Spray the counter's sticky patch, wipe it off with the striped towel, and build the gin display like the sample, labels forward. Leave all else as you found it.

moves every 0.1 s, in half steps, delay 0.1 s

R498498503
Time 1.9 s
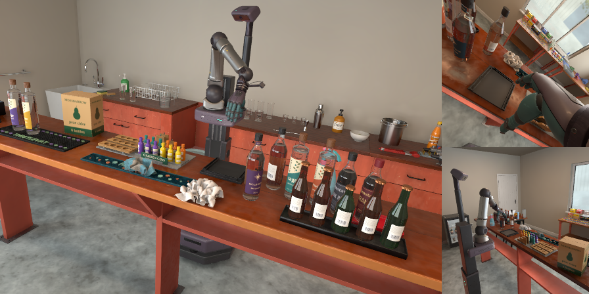C521 R530609640500600500463500407096t515488623i521606624m504606625r487607622l472604602e498520737

R510496503497494500500
R532492501493488502500
R563486499488474503500
R594482497481462506500
R619478493475452504500
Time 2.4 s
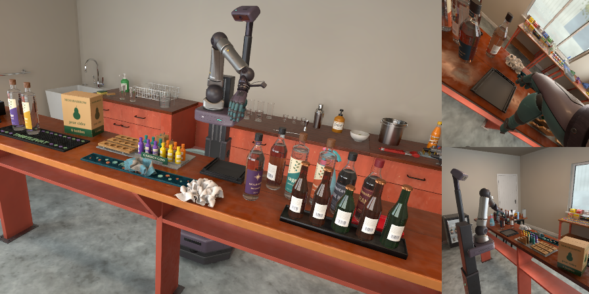C521 R536608639499600496471496404096t515488623i521606624m504606625r487607622l472604602e499520737

R635474492470444503500
R639474493470444500500
R634474494471444499500
R615478495474452498500
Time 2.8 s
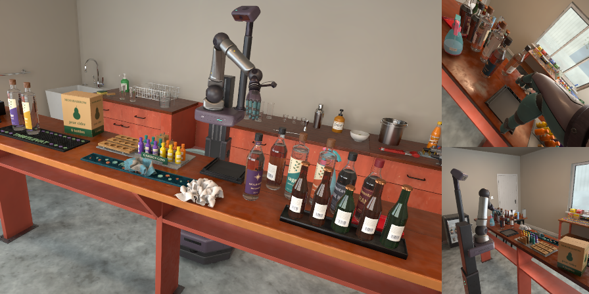C521 R558604637500598480501480402096t515488623i521606624m504606625r487607622l472604602e503521735

R588482498480462497500
R557488500487476498500
hold
R509496502497494498500
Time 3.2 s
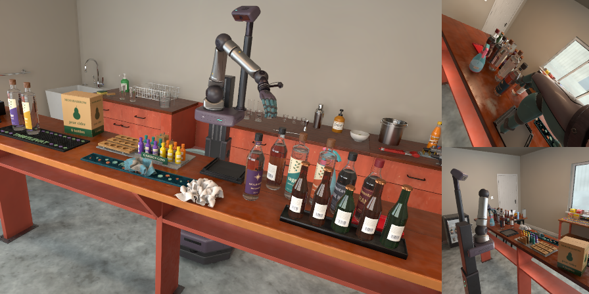C521 R573601635506595471521470407096t515488623i521606624m504606625r487607622l472604602e505522733

hold
hold
hold
R492518491503504500500
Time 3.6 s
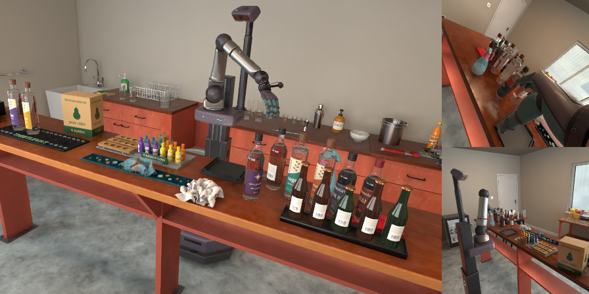C521 R574601635507595470522469408096t515488623i521606624m504606625r487607622l472604602e505522733

R487540478507508500500
R475576457513516502500
R468604442518520503500
R459626430519524504500e523556395
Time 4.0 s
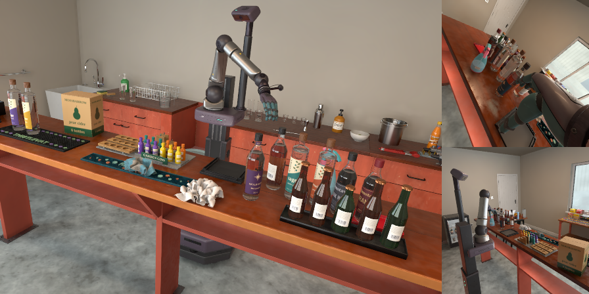C521 R571609631505596474518473405096t515488623i521606624m504606625r487607622l472604602e508525725

R456636425520524503500e522568389
R454640421522526501500
R454640421523526499500
R456636425523526499500
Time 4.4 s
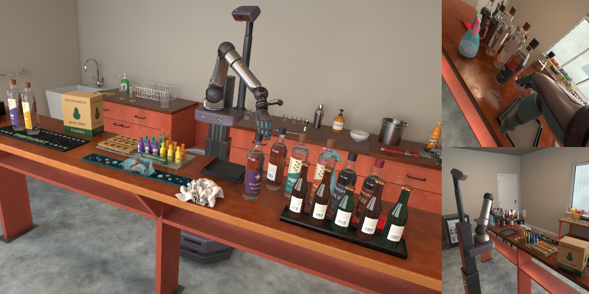C521 R564631619501599486504486401096t515488623i521606624m504606625r487607622l472604602e511537707

R459628430520524500500
R464606444517520500500
R474580458513514499500
R482546477
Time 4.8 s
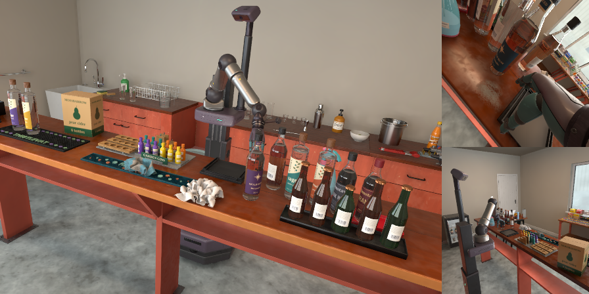C521 R558652608500600498491498400096t515488623i521606624m504606625r487607622l472604602e512551693

R492520491503504500500
hold
hold
hold
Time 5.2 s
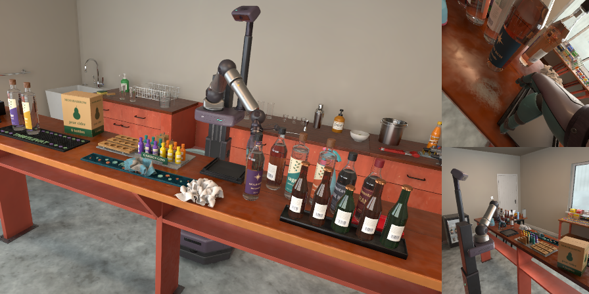C521 R557656605500600500489500401096t515488623i521606624m504606625r487607622l472604602e512554692

hold
hold
R499496504
R498494506
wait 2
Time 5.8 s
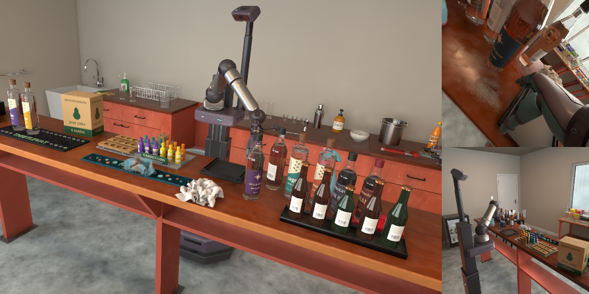C521 R557656606500600500489500401096t515488623i521606624m504606625r487607622l472604602e512554692

hold
hold
R491492508503502490500t500501500i500499500m500499500r500499500l500499500
R484484515507506478500
R468474526512510459500e411478506
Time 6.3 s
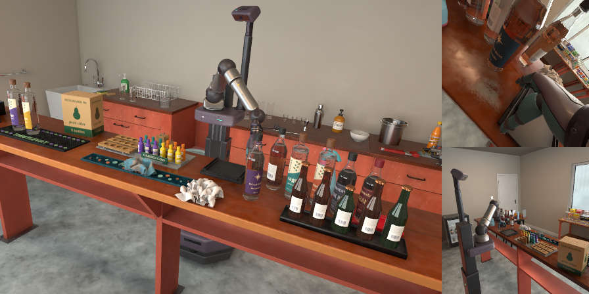C521 R556655606504600502488502401096t515489623i521604624m504606625r487606622l472603603e510552692

R460464535514514443500l500499501
R451456543514518433500
R447450548512522427500
R447450553509526427500l500501500
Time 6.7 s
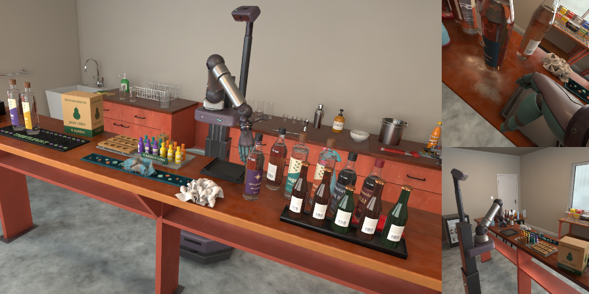C521 R550649613538592507481515403096t515489623i521605624m504606625r487606622l472602603e490547696

R446450557503532428500
R443448560500538433500
R443446567496546438500
R442442576492554447500
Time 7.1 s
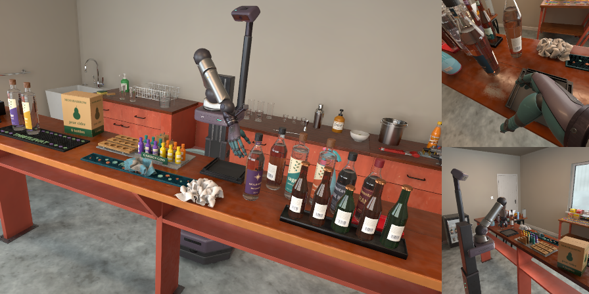C521 R542640621570571496470525408096t515489623i521605624m504606625r487606622l472602603e476540706

R441438581486560458500
R444432580483560475500
R444428576480560493500
R447430568481556506500
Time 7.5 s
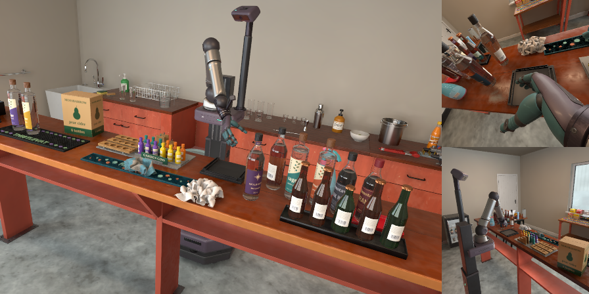C521 R534630633576556466445525420096t515489623i521605624m504606625r487606622l472602603e493525724

R452436562481550516500
R460444555485542521500
R465450551488538523500
R469452549491536526500
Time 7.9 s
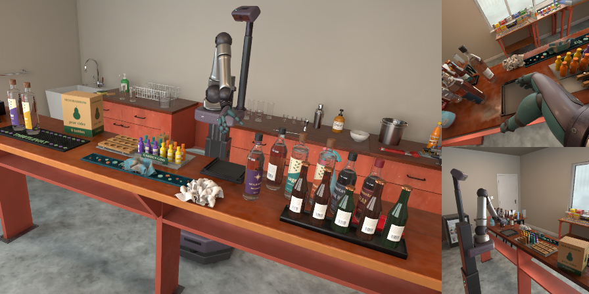C521 R526620641558558442424512436096t515489623i521605624m504606625r487606622l472602603e506519743

R470454550495538526500
R472456549497538528500
R469452552503544527500
R464446556508550526500
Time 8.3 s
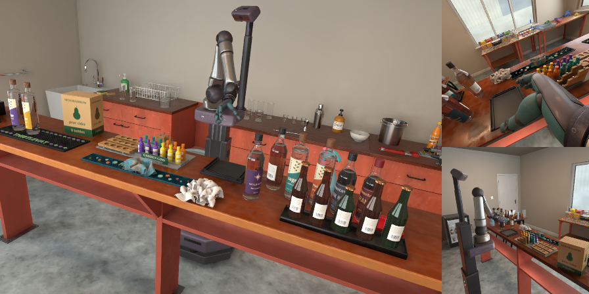C521 R519612649534562430411498455096t515489623i521605624m504606625r487606622l472602603e505517754

R467448555512552521500
R474458548514544515500
R486472532511530508500
R495484516508516503500
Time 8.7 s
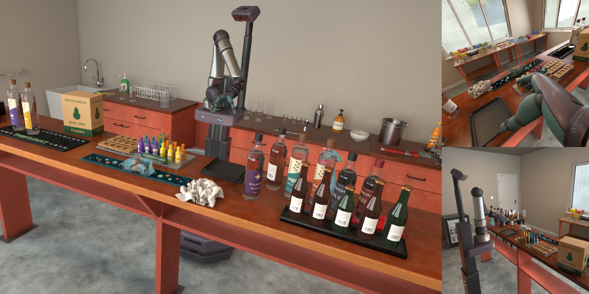C521 R513605657509569428403491479096t515489623i521605624m504605625r487606622l472602603e501517759

hold
hold
hold
R500498500
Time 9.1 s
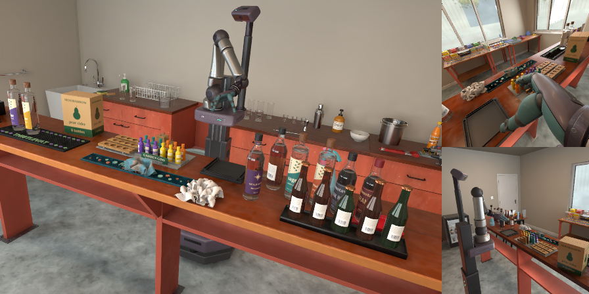C521 R513604657507570429402491482096t515489623i521605624m504605625r487606622l472602603e501517759

hold
hold
hold
R497500500
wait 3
R499498502
hold
B500502500
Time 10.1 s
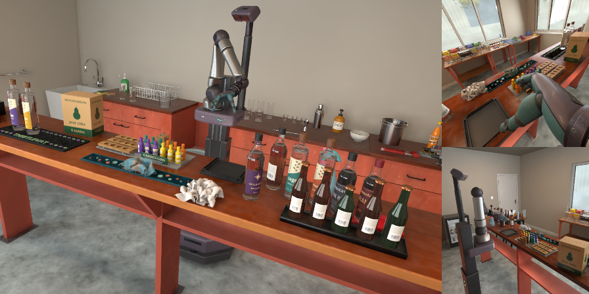C521 R513604657507570429402491482096t515489623i521605624m504605625r487606622l472602603e501517759

B501506500
B502512500
B504517500
B505522500
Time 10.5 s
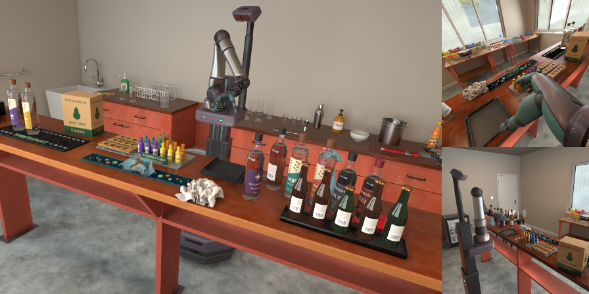C521 R516604655507570429402491482096t515489623i521605624m504605625r487606622l472602603e505517756

B506527500
B506533500
B507538500
B508542500
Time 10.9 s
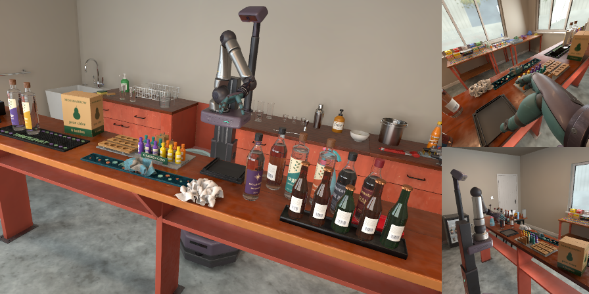C521 R527604648507570429402491482096t515489623i521605624m504605625r487606622l472602603e516517749

B509546500
B510550500
B510554499
B511557499
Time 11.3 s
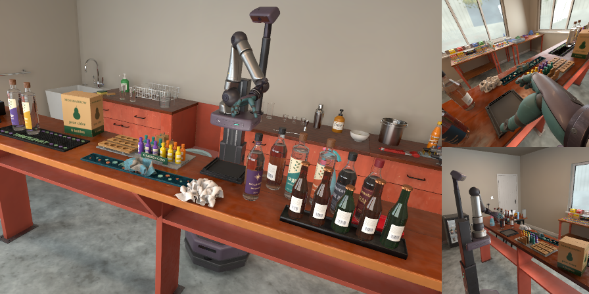C521 R545604636507570429402491482096t515489623i521605624m504605625r487606622l472602603e533517738

B511560500
B512563500
B513566500
B514569500
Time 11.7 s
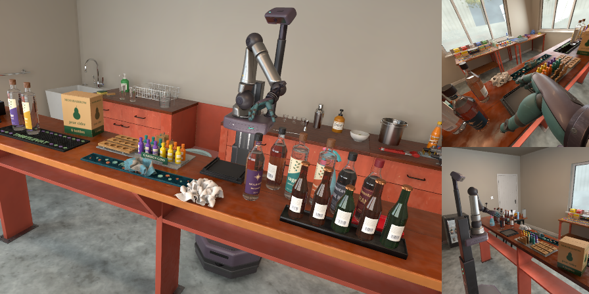C521 R567604622507570429402491482096t515489623i521605624m504605625r487606622l472602603e556517724

B514570500
B514572499
B514572499
B514573500
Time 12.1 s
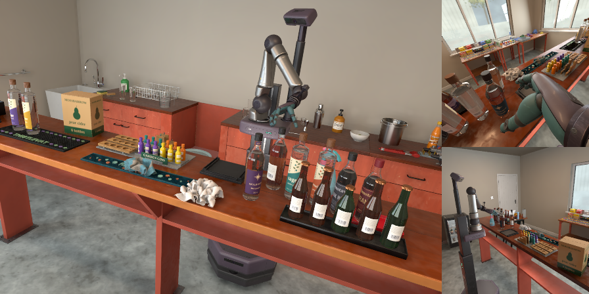C521 R593604606506570429402491482096t515489623i521605624m504605625r487606622l472602603e581517707

B514573500
B514573500
B514572500
B514571500
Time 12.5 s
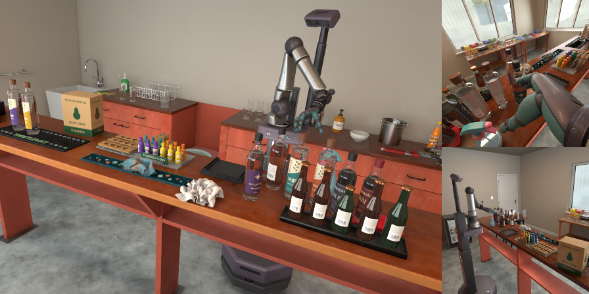C521 R619604589506570429402491482096t515489623i521605624m504605625r487606622l472602603e607517691

B513570500
B513569499
B513566499
B513564500
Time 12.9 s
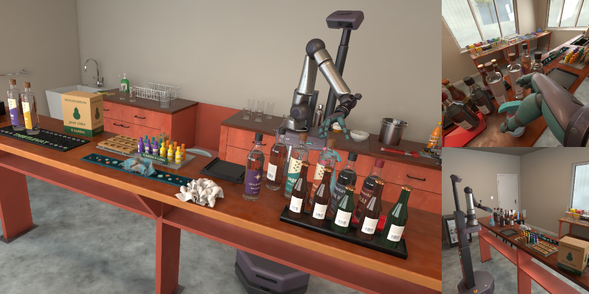C521 R643604573506570429402491482096t515489623i521605624m504605625r487606622l472602603e631517675

B512560500
B511557500
B510554500
B509551500
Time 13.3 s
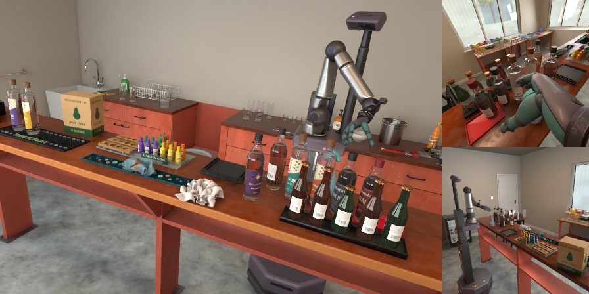C521 R664604560506570429402491482096t515489623i521605624m504605625r487606622l472602603e652517662

B509546500
B508541500
B507537500
B506532499
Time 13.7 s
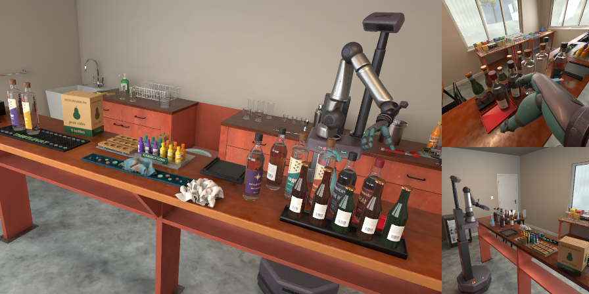C521 R679604550506570429402491482096t515489623i521605624m504605625r487606622l472602603e667517652

B506527500
B505522500
B503517500
B502512500
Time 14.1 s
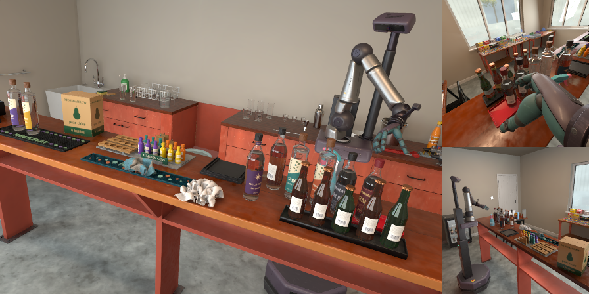C521 R687604545506570429402491482096t515489623i521605624m504605625r487606622l472602603e676517647

B501506500
hold
hold
hold
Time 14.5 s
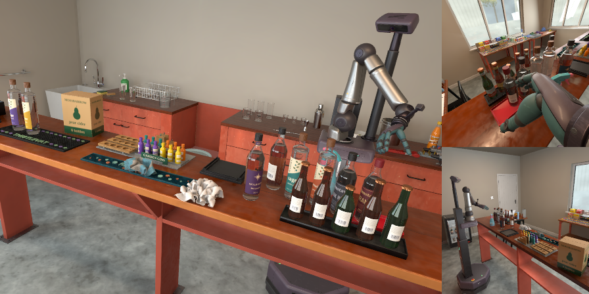C521 R688604544506570429402491482096t515489623i521605624m504605625r487606622l472602603e677517646

hold
hold
hold
hold
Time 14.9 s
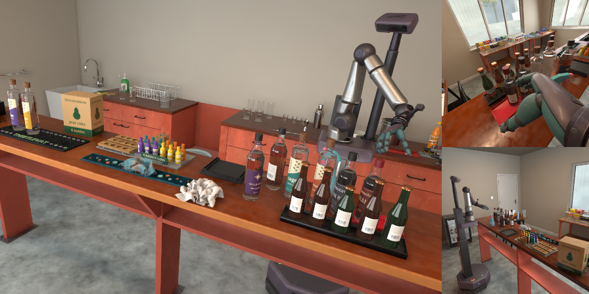C521 R688604544506570429402491482096t515489623i521605624m504605625r487606622l472602603e677517646

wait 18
R486502512494510498500
R472504521487520498500
R453510537477536498500
R437512548468548496500
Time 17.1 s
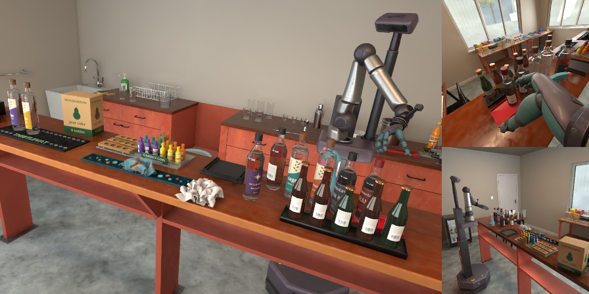C521 R686605546502567426401491489096t515489623i521605624m504605625r487606622l472602603e678517645

R429516557461558499500
R422516559459562502500
R421520561458566506500
R419522560458566509500
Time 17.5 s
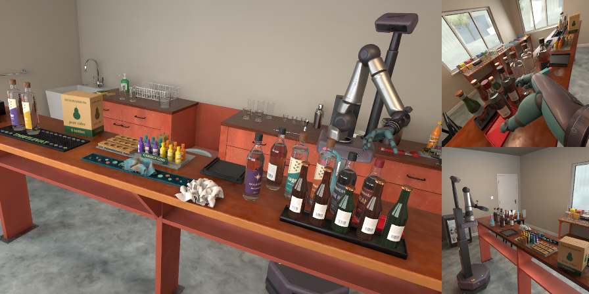C521 R674607554477551417403493522096t515489623i521605624m504605625r487606622l472602603e685518639

R420528558458566514500
R420534555460566518500e600546412
R420546555462566522500e607564398
R420558555463566523500e608584383
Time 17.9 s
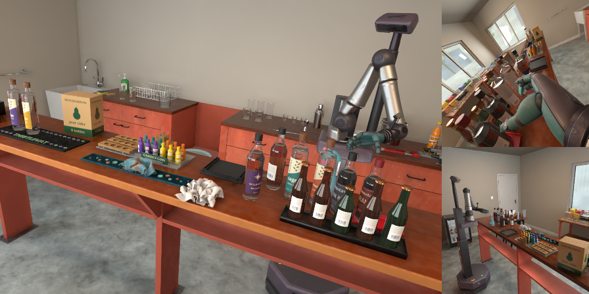C521 R659611563443528423419495558096t515489623i521605624m504605625r487606622l472602603e701525625

R423584550468560524500
R431604543473554523500
R444606536480542517500
R458588526485532514500
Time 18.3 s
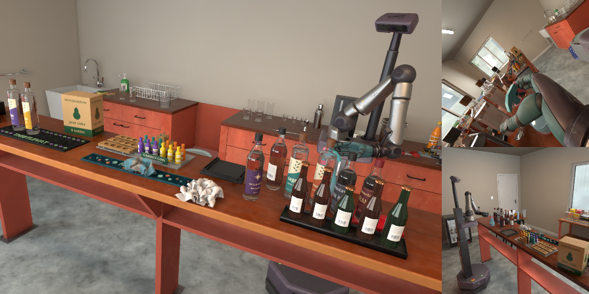C521 R647623572418506443443498582096t515489623i521605624m504605625r487606622l472602603e717544603

R474554518
hold
hold
hold
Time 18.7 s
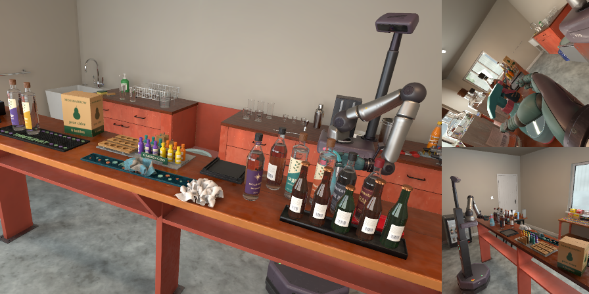C521 R642632575412500452452500588096t515489623i521605624m504605625r487606622l472602603e719553595

hold
R499500502
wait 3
R483498500500504500500
R466498495500506500500
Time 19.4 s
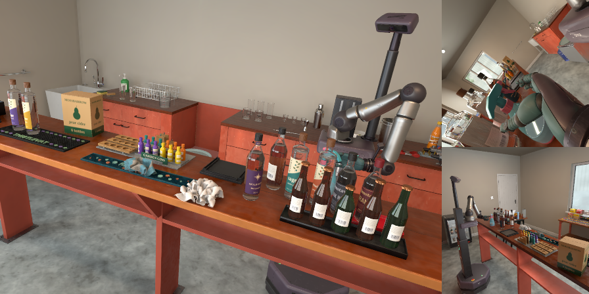C521 R642632575412500452452500588096t515489623i521605624m504605625r487606622l472602603e719553595

R445500484
R435500474
R437500474
R449498478
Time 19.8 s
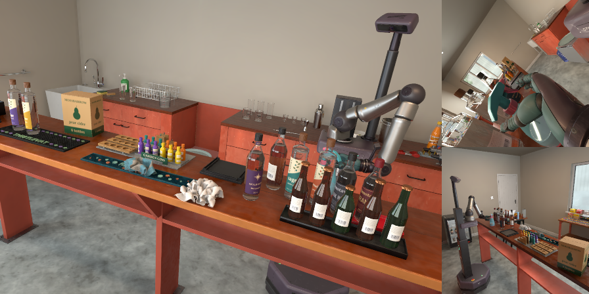C521 R634632572411500454454500589096t515489623i521605624m504605625r487606622l472602603e715554590

R467498488
R484498495
hold
hold
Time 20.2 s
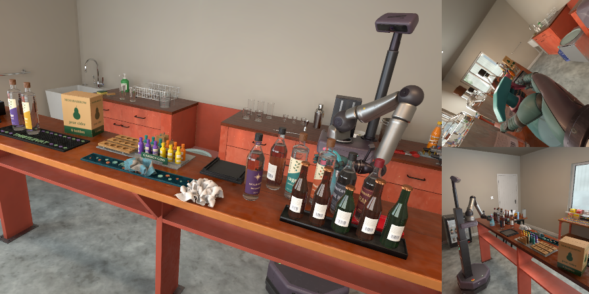C521 R628632569411500454454500589096t515489623i521605624m504605625r487606622l472602603e713555589

hold
hold
hold
R498500506
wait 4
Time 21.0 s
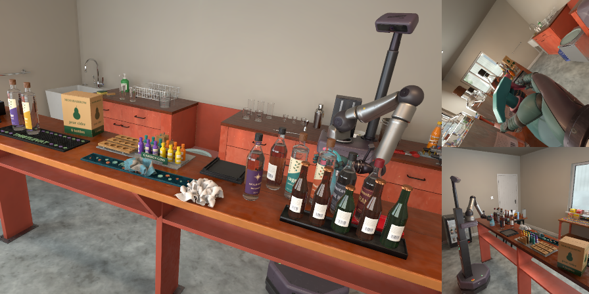C521 R628632569411500454454500589096t515489623i521605624m504605625r487606622l472602603e713555589

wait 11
Rt500503501i500498501m500498500r500498500l500498501
Rt500517501i500484501m500488500r500488500l500490505
Rt500516501m500488500l500490505
Rt500513500m500488500r500489500l500489504
Rt500511500i500490500m500488500r500488500l500489502
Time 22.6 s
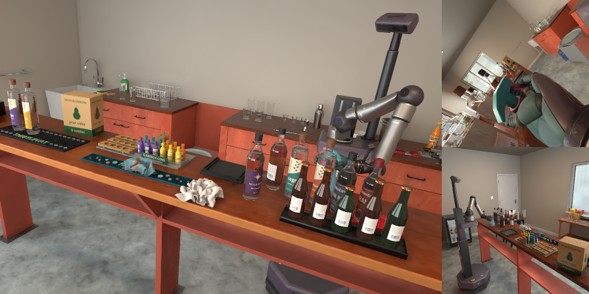C521 R628632569411500454454500589071t515505624i521589625m504593625r488594622l472591608e713555589

Rt500514500i500488500m500488500r500488500l500486501
Rt500508500i500488500m500488500r500488500
Rt500504500i500501500m500490500r500490500l500497500
Rt500497500m500495500r500495500l500499500
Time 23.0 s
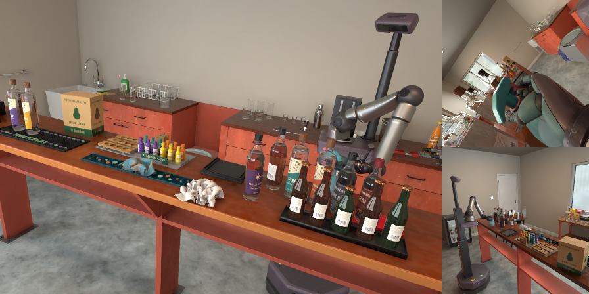C521 R628632570411500454454500589051t515514624i521580626m504579625r488579622l472578609e713555589

Rt500499500i500499500m500501500r500495500l500498500
Rt500505500i500494500m500500499
Rt500510499i500492499m500498499
Rt500511499i500492499
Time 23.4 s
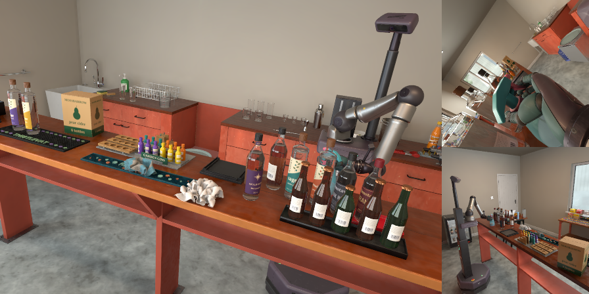C521 R628632569411500454454500589049t515515624i521580626m504579625r488575622l472576609e713555589

R499484502
R498462503t500509499i499492500m500495500r500498500l500498500
R499442504t501509499e492452538
R499432504t503508499r500498500e490446545
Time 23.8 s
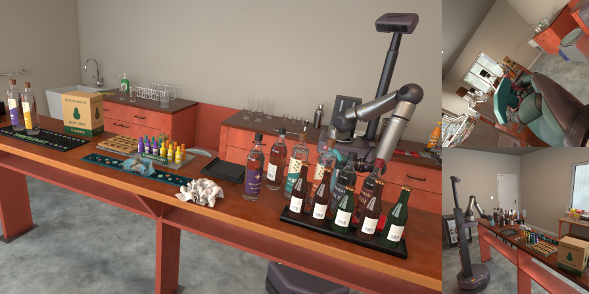C521 R628628569411500454454500589044t513518624i521578625m504577625r488573622l472575609e712551592

R499446504e491458536
R498466503500502500500e493474522
hold
hold
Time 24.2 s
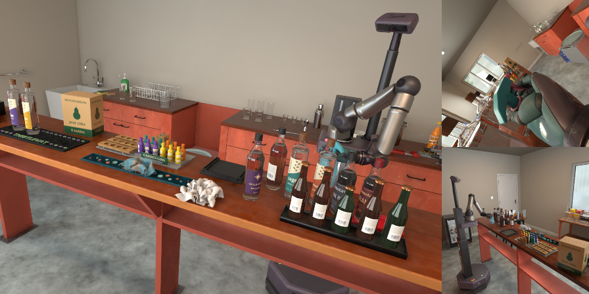C521 R628621569411500455455500589043t514518623i521577626m504576625r488572622l472575609e711546596

hold
hold
hold
hold
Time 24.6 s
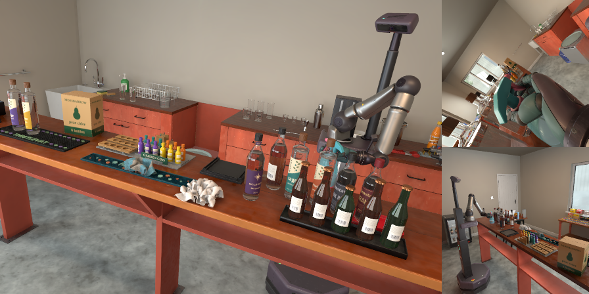C521 R628621569411500455455500589043t514518623i521577626m504576625r488572622l472575609e711546596

hold
B500502500
B500504500
Rt503507500i500493499m500498499 B500506500
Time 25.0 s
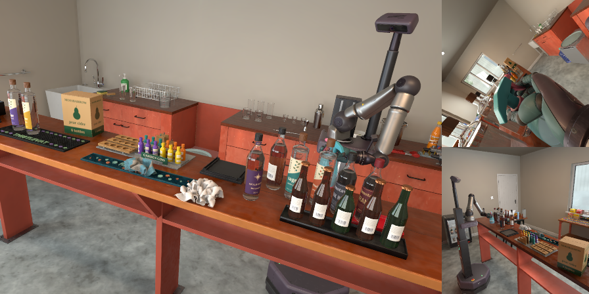C521 R629621569411500455455500589043t514518623i521577626m504576625r488572622l472575609e712546596

B500506500
B500507500
B500508500
B500509500
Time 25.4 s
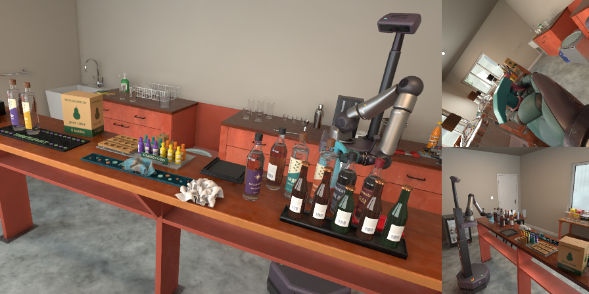C521 R632621568411500455455500589043t515518624i521576625m504575624r488572622l472575609e715546595

B500510500
B500510500
B500510500
B500511500
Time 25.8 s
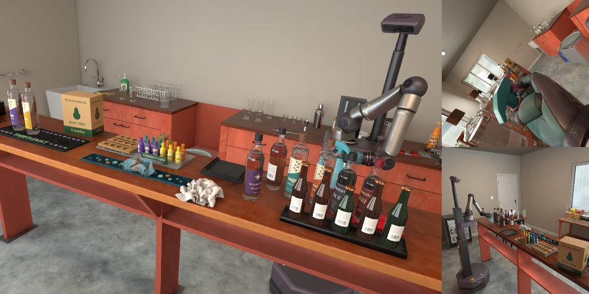C521 R636621566411500455455500589043t515517624i521576625m504575624r488572622l472575609e718546593

B500511500
B500511500
B500511500
B500511500
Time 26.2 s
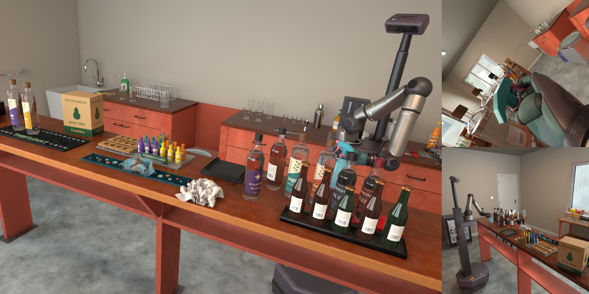C521 R640621565411500455455500589043t515517624i521576625m504575624r488572622l472575609e723546592

B499510500
B499509500
B500508500
B500508500
